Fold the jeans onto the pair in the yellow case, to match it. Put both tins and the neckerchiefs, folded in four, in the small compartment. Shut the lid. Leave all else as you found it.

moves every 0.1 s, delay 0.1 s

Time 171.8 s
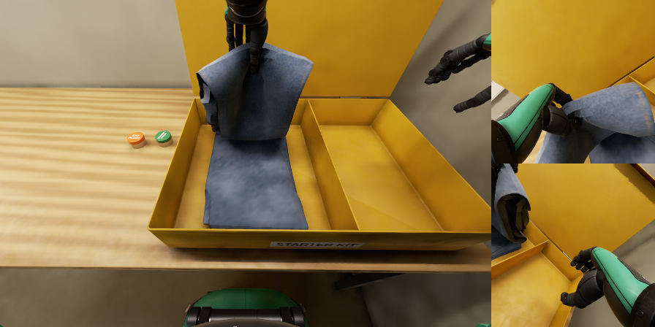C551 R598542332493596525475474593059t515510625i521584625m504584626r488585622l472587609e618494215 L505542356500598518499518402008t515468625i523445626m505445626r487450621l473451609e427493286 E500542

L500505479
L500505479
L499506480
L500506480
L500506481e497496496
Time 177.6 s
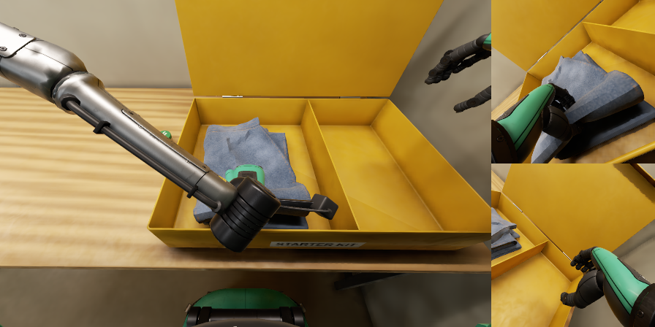C550 R598542332493596525475474593059t515510625i521584625m504584626r488585622l472587609e618494215 L505593301500600509498509400035t515479624i521428625m504430625r488430622l473427609e434503293 E500542

L500499499r500495500
L500499499499500500500t500508499i500495500m500494500r500494500l500494500
L500499498499500500500t500505500i500496500
L500499498498500500500t500507500i500495500m500494500r500494500l500494500
Lt500505501i500496500l500495500
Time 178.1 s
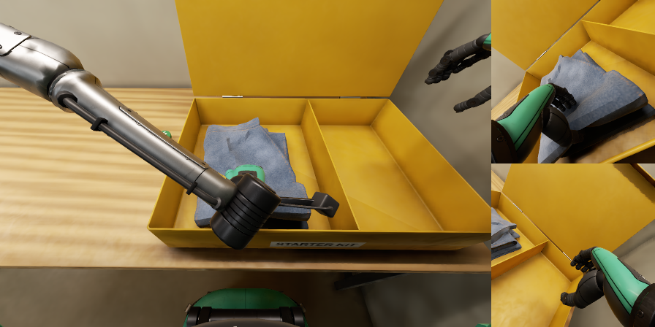C550 R598542332493596525475474593059t515510625i521584625m504584626r488585622l472587609e618494215 L505592300500600506498506400053t515490623i521422625m504422625r488421622l473420610e433503293 E500542

L499499499499500500500t500506501i500495500m500494500r500494500l500495500
L499499499499500500500i500495500l500496500
L500499499498500500500t500504500i500494500m500495500r500495500l500495500
L500498499t500502500
L500498499499500500500i500495500m500495500r500495500l500498499
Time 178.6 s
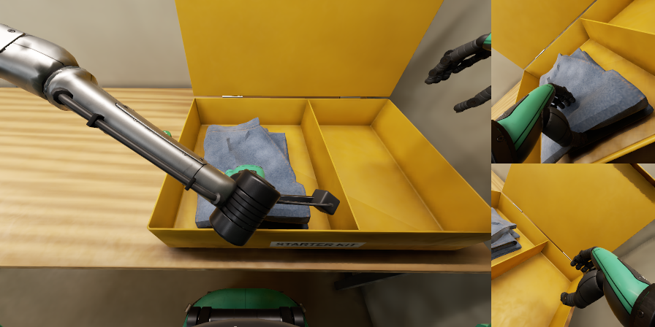C550 R598542332493596525475474593059t515510625i521584625m504584626r488585622l472587609e618494215 L505592300500600503498503400068t515497624i521414625m504414625r488414622l472411609e432503293 E500542

L500499499499500500500t500499500l500497499
L500499499498500500500t500501500i500495500m500494500r500494500l500495498
Lt500500501i500498500m500497500r500497500l500498500
L500498499499500500500t500505500i500495500m500494500r500494500l500495498
L500498499499500500500t500501500i500499500m500499500r500499500l500499500
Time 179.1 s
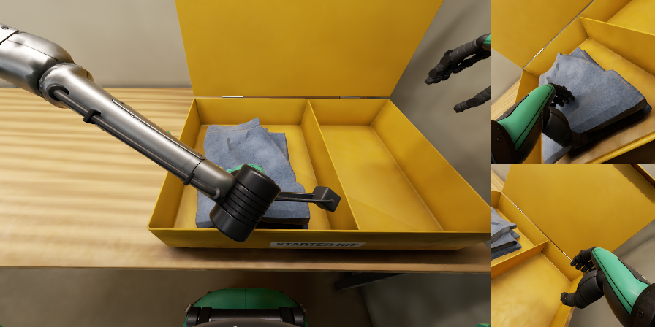C551 R598542332493596525475474593059t515510625i521584625m504584626r488585622l472587609e618494215 L505591299500600501499501400076t515499624i521408625m504408625r488407622l472407608e431503293 E500542

L500497499t500503500i500496500m500496500r500496500l500496498
L500495499r500498500l500498499
L500492498t500503500i500497500r500497500
L500489498i500498500m500498500l499497499
L500486499e497491495
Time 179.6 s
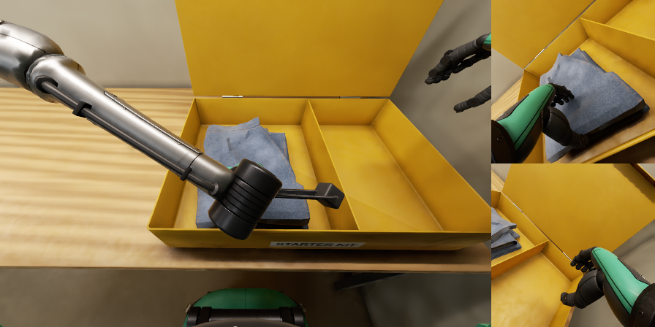C551 R598542332493596525475474593059t515510625i521584625m504584626r488585622l472587609e618494215 L505588299500600500498500400084t515502624i521404625m504404625r488403622l473405607e430502292 E500542

L499484500t500501500i500499500r500499500l500497499e495491494
L500484500e495491494
L500486499
L500490499
L500496500
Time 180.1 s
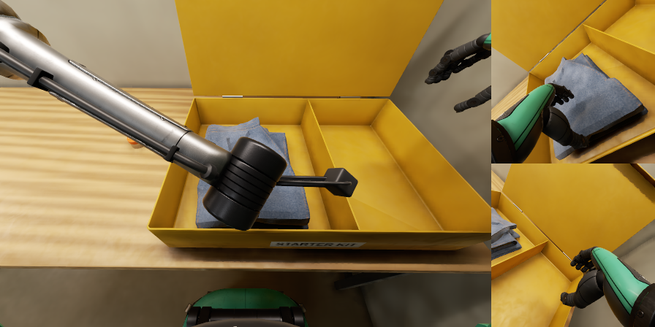C551 R598542332493596525475474593059t515510625i521584625m504584626r488585622l472587609e618494215 L505581298500600500499500400086t515504624i521403625m503403625r488402622l473403606e428497289 E500542

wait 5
L500500500
hold
hold
L500490504500502500500
L500480508500505500500
L498476509500506500500
